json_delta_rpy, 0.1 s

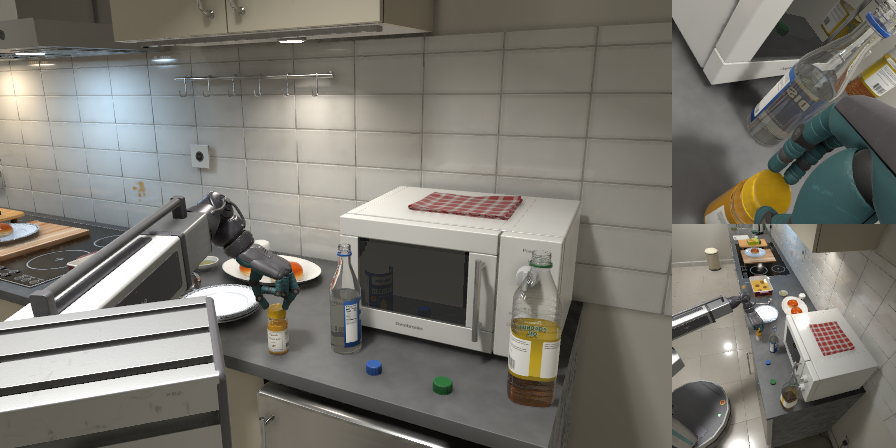R 550 -357 114, 0 -2 -100, -29 -96 2, 27, tips 15 26 122, 24 69 123, 6 68 122, -9 31 78, -18 32 70. Camera -474 -201 565, 93 -26 -27, -28 -96 -2

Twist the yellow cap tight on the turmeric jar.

{"arm": {"position": {"x": 0.9, "y": 0.5, "z": -1.4}, "rotation": {"roll": 0.1, "pitch": -0.2, "yaw": -2.9}, "grip": 0.13, "thumb": {"thumb_x": 0.1, "thumb_y": 3.5, "thumb_z": -1.1}, "index": {"index_x": -0.8, "index_y": -2.7, "index_z": -0.5}, "middle": {"middle_x": 0.0, "middle_y": -0.9, "middle_z": -0.3}, "ring": {"ring_x": 0.0, "ring_y": -0.4, "ring_z": -1.0}}}
